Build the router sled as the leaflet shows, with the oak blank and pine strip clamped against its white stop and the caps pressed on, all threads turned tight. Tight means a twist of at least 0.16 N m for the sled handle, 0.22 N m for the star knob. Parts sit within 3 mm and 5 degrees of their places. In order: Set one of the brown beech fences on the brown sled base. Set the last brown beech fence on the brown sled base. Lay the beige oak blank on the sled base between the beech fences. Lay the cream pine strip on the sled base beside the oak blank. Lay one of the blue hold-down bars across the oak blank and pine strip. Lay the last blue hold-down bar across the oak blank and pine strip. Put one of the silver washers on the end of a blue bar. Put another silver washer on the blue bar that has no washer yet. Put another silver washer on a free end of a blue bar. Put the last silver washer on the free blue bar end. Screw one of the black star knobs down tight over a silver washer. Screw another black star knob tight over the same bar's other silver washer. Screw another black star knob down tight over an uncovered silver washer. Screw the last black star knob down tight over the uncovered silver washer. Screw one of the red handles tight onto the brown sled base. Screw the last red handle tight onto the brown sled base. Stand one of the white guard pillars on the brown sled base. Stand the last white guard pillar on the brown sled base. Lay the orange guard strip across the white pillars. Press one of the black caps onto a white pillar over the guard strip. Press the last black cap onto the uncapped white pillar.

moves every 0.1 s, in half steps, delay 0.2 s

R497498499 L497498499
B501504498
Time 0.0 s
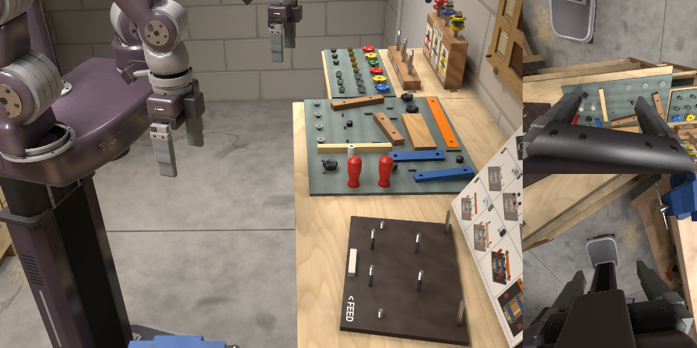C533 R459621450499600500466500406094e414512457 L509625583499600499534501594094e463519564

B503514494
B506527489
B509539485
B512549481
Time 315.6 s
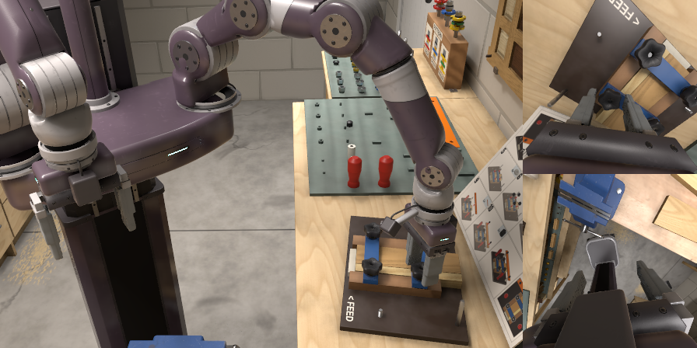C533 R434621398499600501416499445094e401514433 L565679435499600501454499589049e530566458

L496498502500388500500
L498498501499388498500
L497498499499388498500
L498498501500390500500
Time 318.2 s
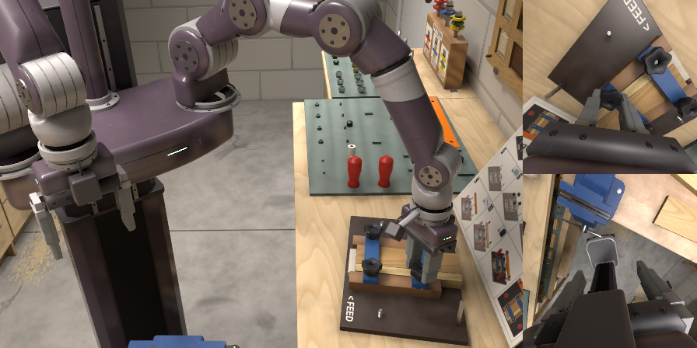C533 R434621398499600501416500445094e401514433 L565679435499600501479499598035e530565458

L498500501501614502500
L498500501501614502500
L498500501501612502500
L498500501501612502500
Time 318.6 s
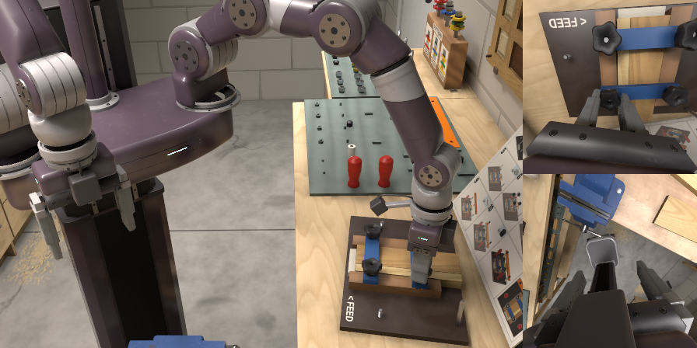C533 R434621398499600501416500445094e401514433 L565679435499600500561500579035e530565458

L498500501501614502500
L498500501500614500500
L498500501500614500500
L498500501502612499500
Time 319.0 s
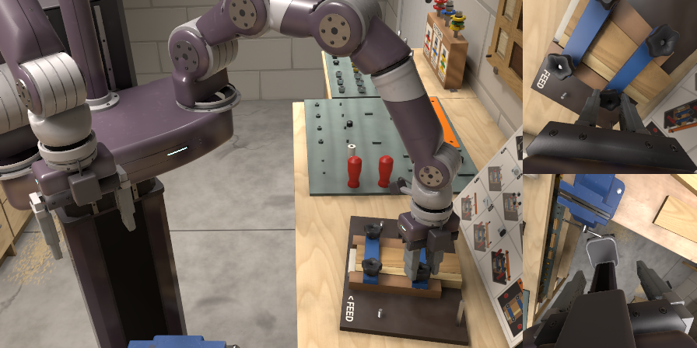C533 R434621398499600501416500445094e401514433 L565679435499600500600501506035e530566458

L498500501502612499500
L498500501500614500500
L498500501502614499500
L498500501502612499500
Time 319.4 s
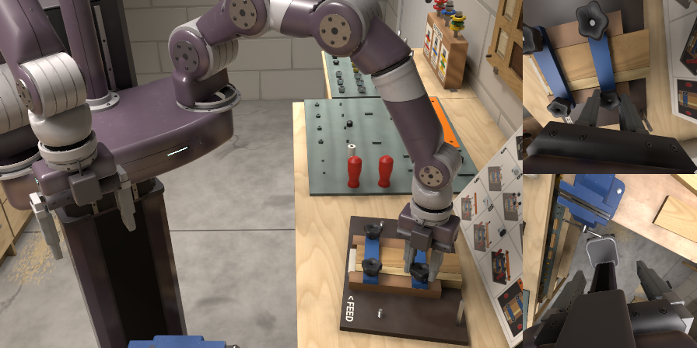C533 R434621398499600501416499445094e401514433 L565679435499600500570501429035e530566458

L498500501500610500500
L498500501500594500500
L498500501502574499500
L498500501502542499500
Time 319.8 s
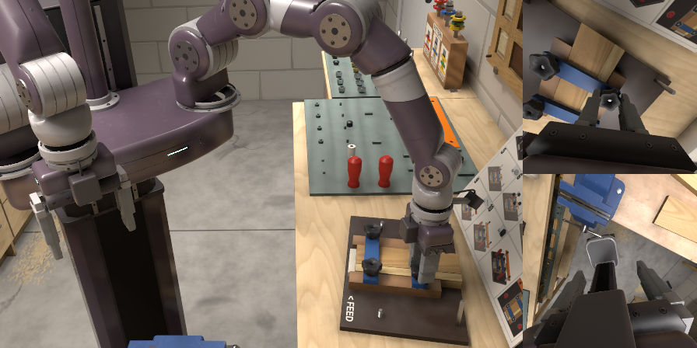C533 R434621398499600501416500445094e401514433 L565679435499600500495500400035e530566458

L498500501500514500500
hold
hold
L498500501502500499514
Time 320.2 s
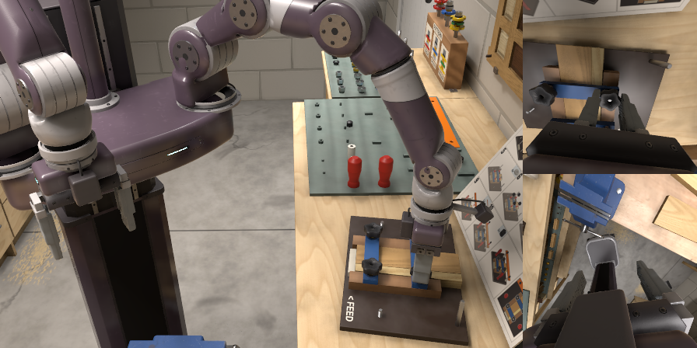C533 R434621398499600501416500445094e401514433 L565679435499600500469500405035e530566458

hold
hold
hold
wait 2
L498498501500494500500
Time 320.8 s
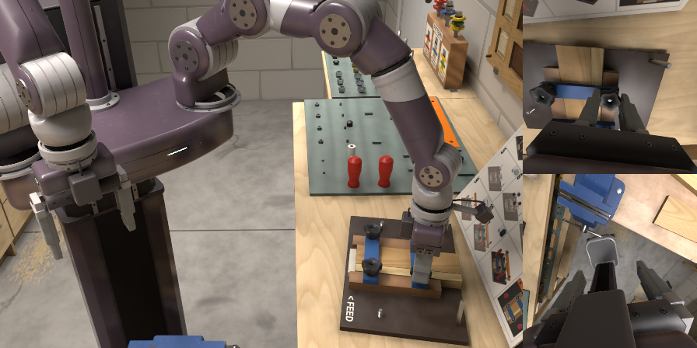C533 R434621398499600501416500445094e401514433 L565679435499600500469500405049e530566458

L496496502500470500500
L496496502500442500500
L498496501500414500500
L498498501500394500500
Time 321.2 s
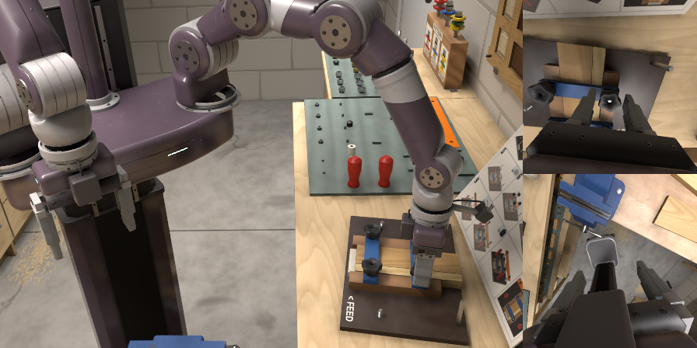C533 R434621398499600501416499446094e401514433 L565679435499600501485500401049e530566458

L498498501500388500500
L498498501502386499500
L498498501502386499500
L497498499499384498500
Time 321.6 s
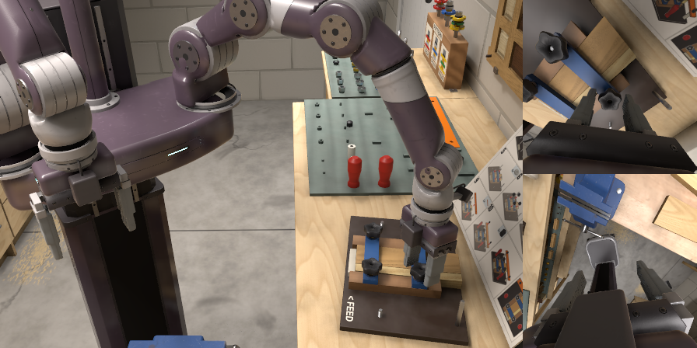C533 R435621398499600501416499445094e401514433 L565679435499600500559501419049e530566458

L498498501499384498500
L496496502500386500500
L496498502500386500500
L498498501500386500500
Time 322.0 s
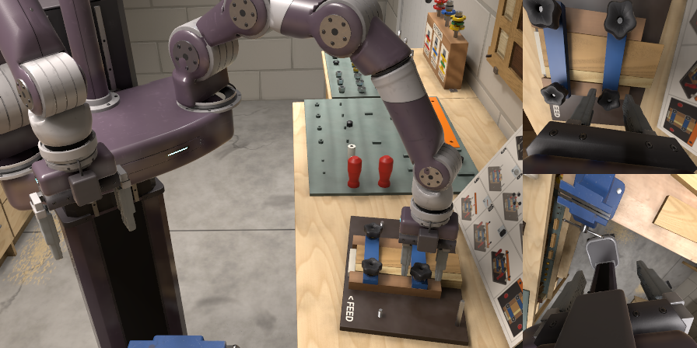C533 R434621398499600501416499445094e401514433 L565679435499600500600501494049e530566458

L498498501500386500500
L498498501500388500500
L498498501500404500500
L498498501500426500500
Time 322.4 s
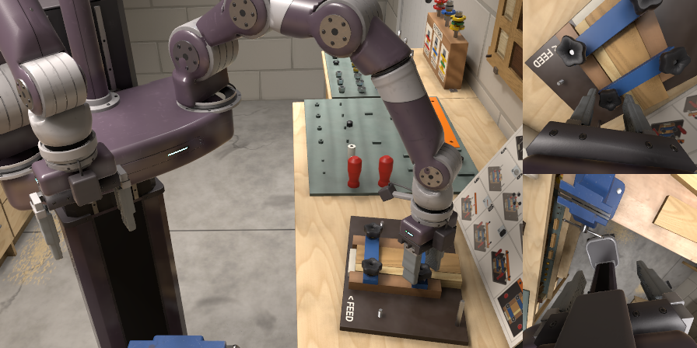C533 R434621398499600501416499446094e401514433 L565679435499600501569500572049e530566458

L498498501500458500500
L497498499500486500460
L497496499500498500460
L496496502500502500460
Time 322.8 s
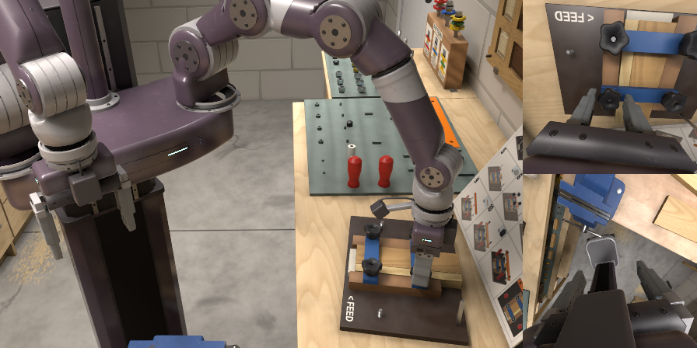C533 R434621398499600501416499445094e401514433 L565679435499600501530500595049e530566458

hold
hold
hold
hold
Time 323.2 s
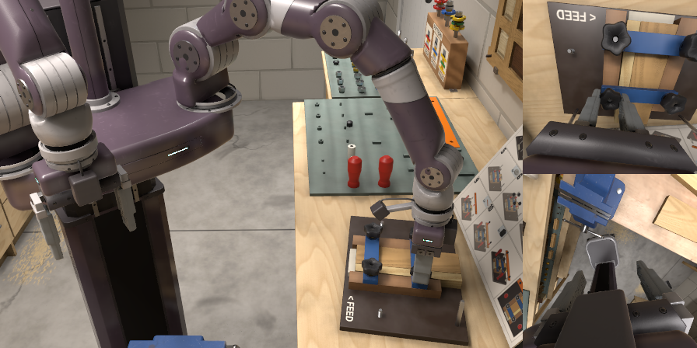C533 R435621398499600501416499446094e401514433 L565679435499600501531500595035e530566458

L496500502500526500500
L496502502500556500500
L496502502500582500500
L496502502500598500500
L496502502500604500500
